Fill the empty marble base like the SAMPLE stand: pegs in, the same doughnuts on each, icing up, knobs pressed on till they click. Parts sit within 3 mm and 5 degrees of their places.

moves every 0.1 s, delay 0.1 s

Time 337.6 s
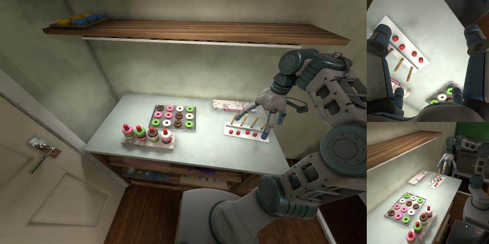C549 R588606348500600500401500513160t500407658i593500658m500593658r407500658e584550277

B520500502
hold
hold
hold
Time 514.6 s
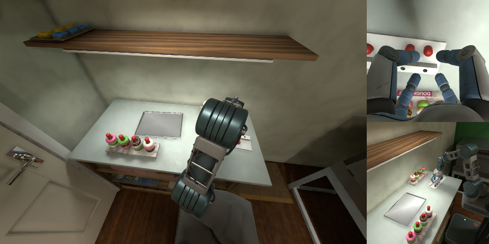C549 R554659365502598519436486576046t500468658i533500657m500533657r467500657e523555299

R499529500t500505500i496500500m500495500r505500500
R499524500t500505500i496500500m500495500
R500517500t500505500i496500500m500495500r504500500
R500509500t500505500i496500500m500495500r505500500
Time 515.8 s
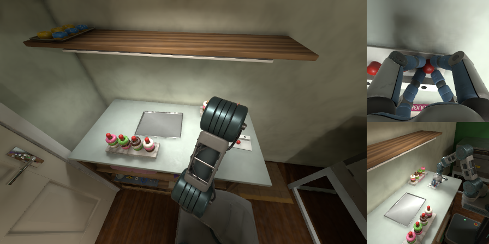C549 R554671365502598519436486576021t500481657i519500658m500522658r480500658e527559306

R500488500t500509497i491500495m500488495r512500495
R500476502i491500494m500488495r513500494
R499474510500499500500
R498479520i490500495m500488495
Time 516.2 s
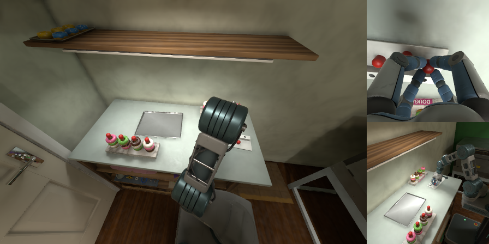C549 R554664366502598520436486576018t500483657i518500657m500520657r481500658e525557303

R498484526499499500500i491500496r511500495
R498486528500498500500
R497485533
R496484538500498501500e504510520
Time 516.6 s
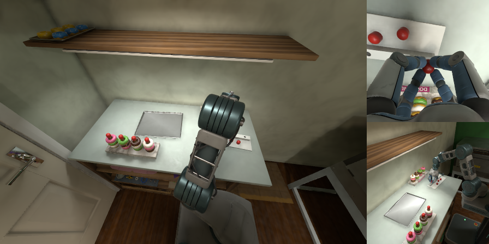C549 R552657377502598519434487574017t500483657i518500657m500520657r481500658e525557307

R495481545500497500500
R494479548500497500500
R495478550501497500500
R495479550501497500500t500508496i490500495m501487494r513500494
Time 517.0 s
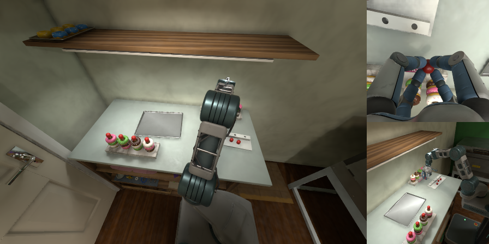C549 R550648396501598519432487572017t500483657i518500657m500520657r481500658e527561318

R495479550t500509496i489500495m501485493r514500493
R495479550501497500500t500510495i487500494m501484492r516500492
R495479550501497501500m501484492
R495479549501497501500m501484492
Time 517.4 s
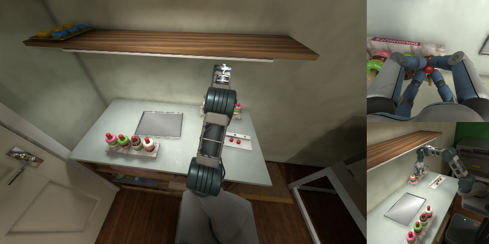C549 R548639418501598519429487569017t500484657i518500657m500520657r481500658e531568333

R496484541i488500494m501484492
R498489529501498500500
R499494515
Rt500508496i490500495m501486493r513500493
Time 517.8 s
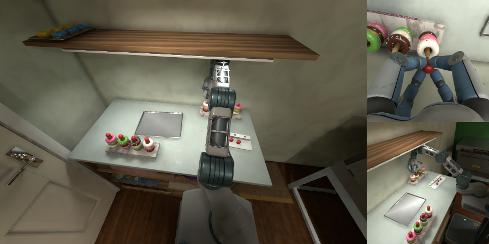C549 R546633433500598519427487567017t500484657i518500657m500520657r481500658e538578349

Rt500507497i492500496m501487494r511500494
Ri493501497m501488495
R500501500m501488495
R501505498m501488495r511501495
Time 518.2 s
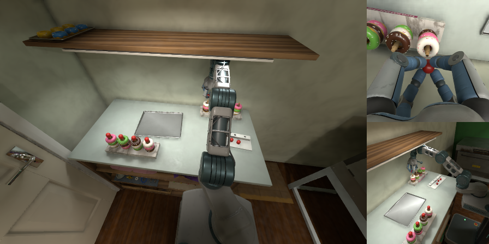C549 R546633433500598519427487567017t500483657i518500657m500520657r481500657e539579350

R501509496m501488494
R501509496i492501496m501488494
R501508498i492501496m502488494r511501495
R501508499i492501496m502488494r511501495e496505500
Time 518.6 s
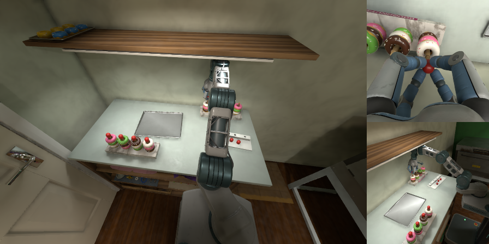C549 R546636432500598519427486567017t500483657i518500657m500520657r481500657e538578348

R500509500i493501497m502488494r511501495e496506500
R499508500i493501497m502488494r511501495
R500508500i493501497m502488494r511501495
Ri493501496m502488494r511501495
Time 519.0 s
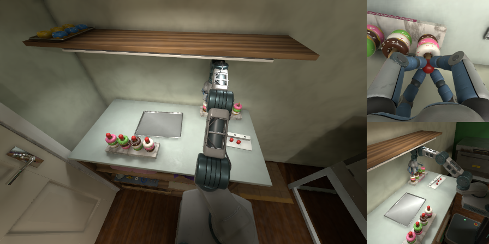C549 R546640432500598519427486567017t500483657i518500657m500520657r481500657e537580348

Ri493501496m502488494r511501495
R500500500m502488494r510501495
Ri493501497m502488494r510501495
Rt500505498i494501498m502491496r508501497
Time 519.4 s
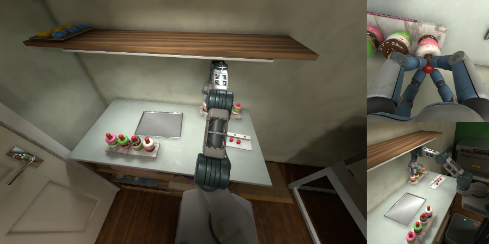C549 R546641432500598519427486567017t500483657i518500657m500520657r481500657e536580348

Rt500502499i498500499m501497499r503500499
R500501500t500499500i501500500m500501500r499500500
Rt500497500i503500500m500503500r497500500
R500499499t500495500i505500500m500505500r495500500
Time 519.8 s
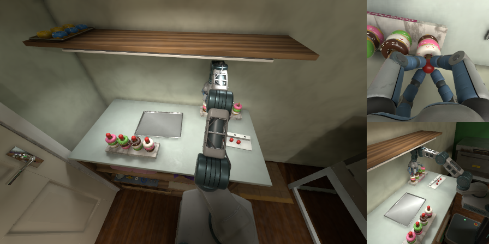C549 R546641432500598519427486567020t500482657i520500657m500521658r480500658e536580348

R500489499t500482500i515500500m500516500r484500499
R501480497t500485500i513500500m500512500r487500499
R504483490500501500500r491500500
R507491480500502501500i504500500r497500500
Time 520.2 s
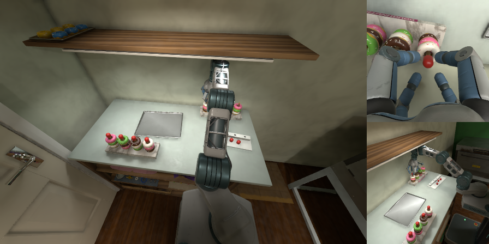C549 R547636431500598520427486567049t500466657i532500657m500534658r467500657e537579348

R511498467500503501500
R515502457500504501500
R517506452500504500500
R517509451500504500500
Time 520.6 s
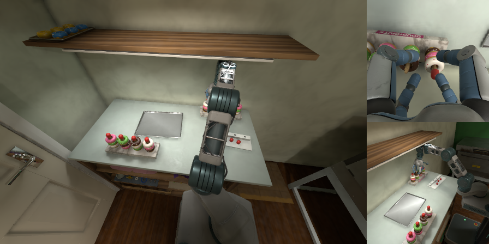C549 R552636416499598520430485570051t500465657i535500657m500535658r465500657e535569336

R517512452500504500500
R518513452500504501500
R518514452499505501500
R518515453499505500500
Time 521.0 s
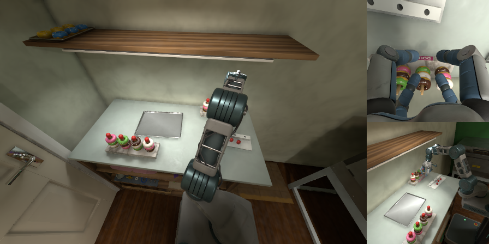C549 R560641396499598522435483574051t500465657i535500657m500535658r465500657e532561319

R519516454500504500500e496493472
R521516456500504500500e498496476
R523516461499504499500
R525515468499504499500
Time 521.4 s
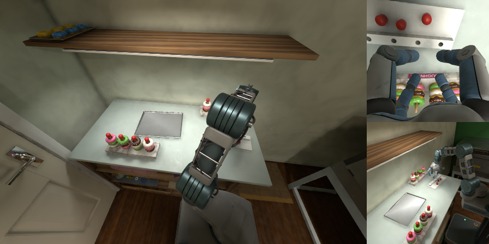C549 R568648377501597522440483578051t500465657i535500657m500535658r465500657e531558308

R529511482500503499500
R533507492500503499500
R535506490499504499500
R534507482500504499500
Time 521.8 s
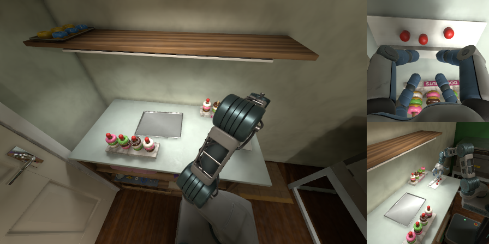C549 R581652369503598522444484581051t500465657i535500657m500535658r465500657e535557306

R527507478500503499500
R518507481500502499500
R508504489
R503501496
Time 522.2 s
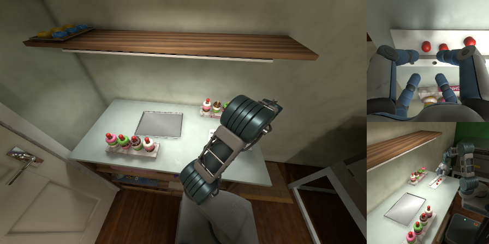C549 R591655361505597522447484583051t500465657i535500657m500535658r465500657e540558305

hold
hold
R500510500t500505500i496500500m500495500r505500500
R499521499
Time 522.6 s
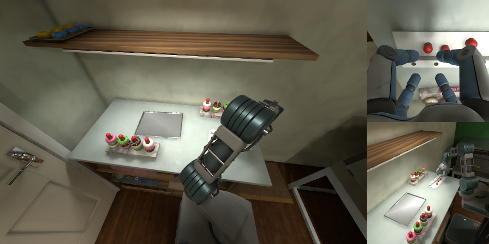C549 R592655361505597522447484583051t500465657i535500657m500535658r465500657e541558305

R499528499t500505500i496500500m500495500r505500500
R500529499t500505500i496500500m500495500r505500500
R500524499t500505500i496500500m500495500r505500500
R499518500t500505500i496500500m500495500r505500500
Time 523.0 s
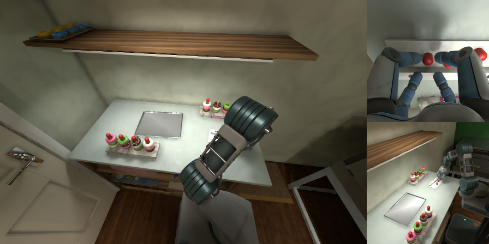C549 R592667360505598522447484583037t500472657i529500657m500528658r472500657e544561307

R499509500t500505500i496500500m500495500r505500500
R500503500t500505500i496500500m500495500r505500500
Rt500505500i496500500m500495500r505500500
Rt500505500i496500500m500495500r505500500
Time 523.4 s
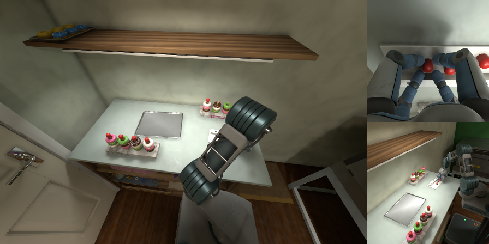C549 R591671360505598522447484583025t500479657i524500657m500522658r478500657e546562309

Rt500505500i496500501m500495500r505500500
Rt500499500i496500501m500499500r505500500
Rt500499499i496500500r500500499
Rm500500499r499500499
R500498500t500506498i494500497m500492497r508500497
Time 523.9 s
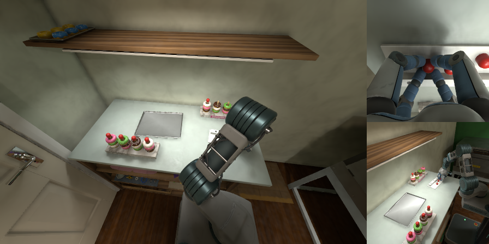C549 R592671360505597522447484583021t500480658i520500658m500521658r481500658e546562309

R500487500t500509497i490500495m500487494r513500495
R501475501i489500494m500487494r513500494
R504468506500501500500
R509466513
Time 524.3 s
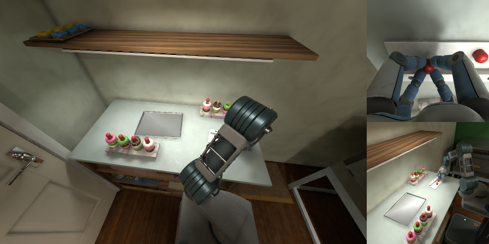C549 R592665360505597522447484583018t500482657i519500657m500519658r482500658e544560307

R516467524500501500500t500508497i488500495m500486494r513500494
R521469532500501500500t500509496i487500494m500485493r515500493e512507514
R523474538500502500500t500510495i485500493m500483492r516500492
R523479542500502499500
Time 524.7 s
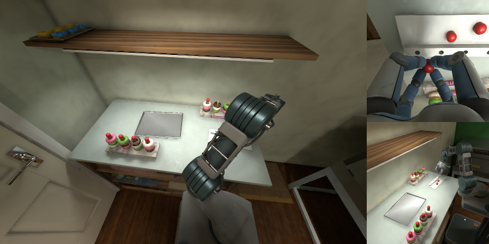C549 R598651370506597522448485584017t500483657i519500657m500519658r482500658e545560310

R524482544t500509496i488500494m500486493r514500493
R523485545500501500500i486500493m500484492r516500492
R521487546500502500500t500510496
R519489548t500510495
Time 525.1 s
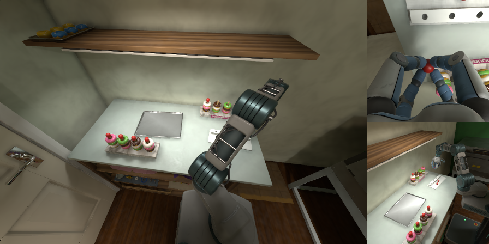C549 R607642388507598520450486585017t500483657i518500657m500519658r482500658e555565323

R515489550501501499500
R512490550501502499500
R505490550
R496489548502501500500
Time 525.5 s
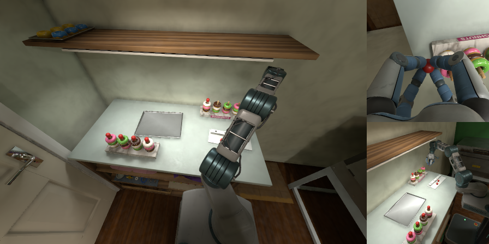C549 R614637409508598519452487587017t500483657i518500657m500519658r482500658e567574337

R483489537502501501500
R473489525
R472491513t500508496i488500494m501486493r514500493
R477494504501500501500t500507497i491500496m501488495r512500495
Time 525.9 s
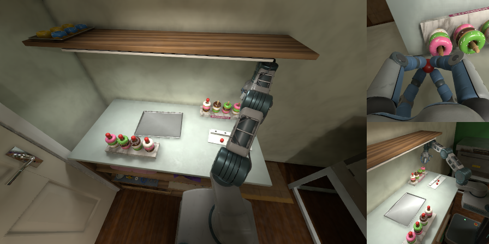C549 R608633425508598520454485588017t500483657i518500657m500519658r482500658e572581348

R488497499m501488495
R497499498m501488494r512501494
Rm501488494
hold
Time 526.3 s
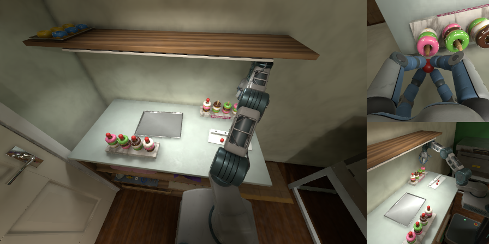C549 R602631425507598521454484588017t500483657i519500657m500519658r482500658e568579347

R500501500m501488494
R501507501i490501495m501488494r512501494
R502513502i490501495m501488494r512501494
R502513501m502488494r512501494
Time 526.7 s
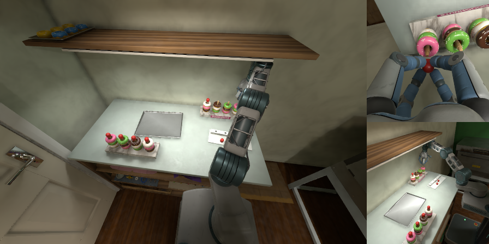C549 R602633426507598521454484588017t500483657i519500657m500519658r482500658e568579347

R502510500m502488494r512501494e496506500
R500509500m502488494r512501494
R499509500i491501496m502488495r512501494
R500509500i491501496m502488495r512501494
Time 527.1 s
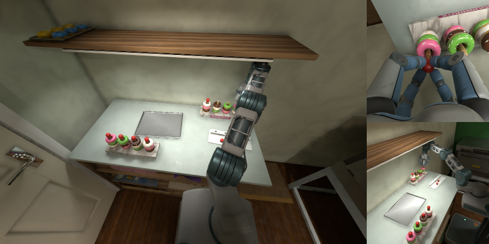C549 R603638426507597521454484587017t500483657i519500657m500519658r482500658e567582348

R501510499t500508496i490501495m502487494r513501493
R500510500t500509496i489501495m502485493r515501493
Rt500509496i487501494m502483492r516501492
Ri487501494m502483492r517501492
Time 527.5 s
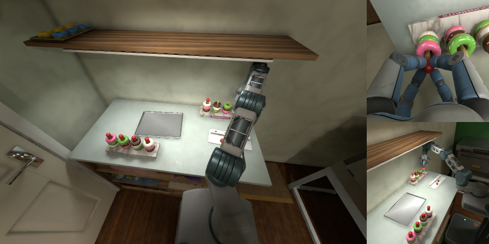C549 R603639426507597522454484587017t500484656i518500657m500519658r482500657e567582348

Ri487501494m502483492r517501492
R500507500i487501494m502483491r517501491
R499499500i487501494m502483491r517501491
R499490500i487501494m502483491r517501491
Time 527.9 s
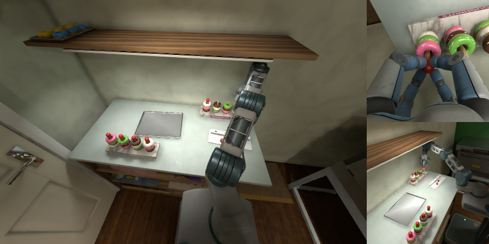C549 R603639426507597522454484587017t500483657i518500657m500519658r482500657e567582348

R499482500500500500500t500510495i487501493m502483491r517501491
R499479498t500507497i491501496m502487494r512501495
R499487499i491501496m502487494r512501495
Ri491501496m502487494r512501494
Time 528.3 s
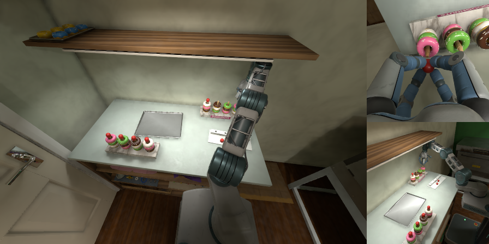C549 R602632426507597521454484587017t500483657i519500657m500519658r482500658e567580347

Ri491501496m502487494r512501494
Ri491501496m502487494r512501494
Ri491501496m502487494r512501494
R500502500i491501496m502487494r512501494
R501509500i491501496m502487494r512501494
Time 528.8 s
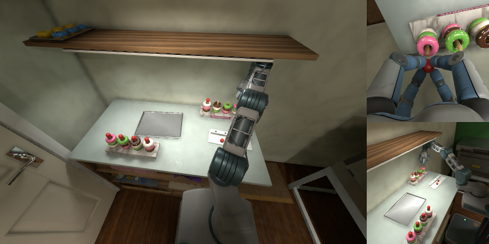C549 R602632426507597521454484587017t500483657i519500657m500519658r482500658e568580347

R502514501i491501496m502487494r512501494
R502513501i491501496m502487494r512501494
R501509500i491501496m502487494r512501494
R500508499i491501496m502487494r512501494
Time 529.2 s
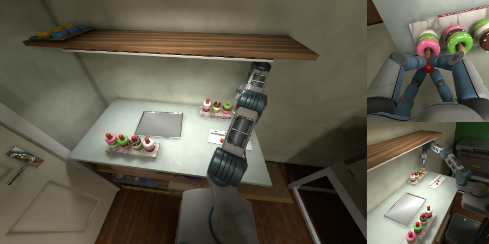C549 R603637426507597521454484588017t500483657i519500657m500519658r482500658e567581347

R500509500i491501496m502487494r512501494
R500509500i491501496m502487494r512501495
R500507500i491501496m502487494r512501495
R500504500i491501496m503487494r512501494
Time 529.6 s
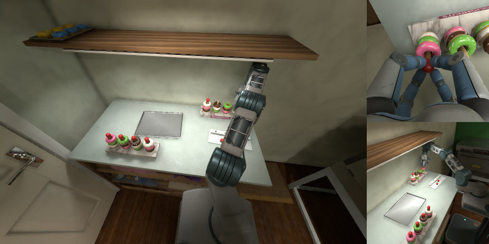C549 R603640426507597521454484587017t500483657i519500657m500519658r482500658e566581347

Ri491501496m503487494r512501494
Ri491501496m503487494r512501494
Ri491501496m503487494r512501494
Rt500505498i494501497m502491496r508501496
R500501500t500501499i499500499m500498499r502500499
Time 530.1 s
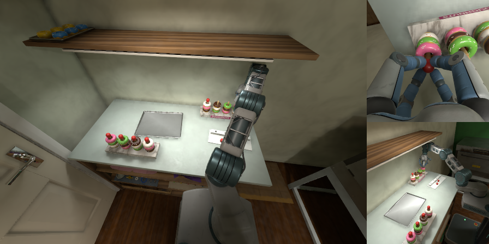C549 R603641426507597521454484587017t500483657i519500657m500519658r482500658e566582347

Rt500498500i502500500m500502500r499500500
Rt500497500i503500500m500504500r497500500
R500497500t500494500i506500500m500506500r493500500
R500484500t500484500i515500500m500515499r482500499
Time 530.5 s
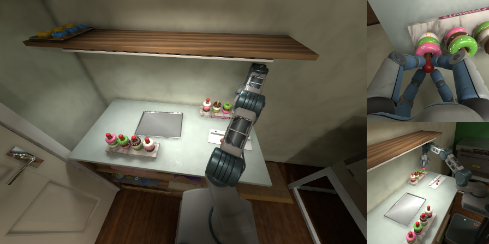C549 R603641426507597521454484587022t500480657i521500657m500521658r480500658e566582347

R499474495t500487500i512500500m500512499r486500499
R494481480r492500500
R489492468r498500500e476477474
R486496467e474480474
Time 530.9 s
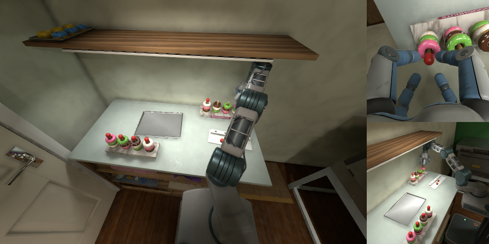C549 R602634422507597521454484588049t500466657i534500657m500534657r466500657e565577344

R490497474e481486480
R497499486
hold
R500500500
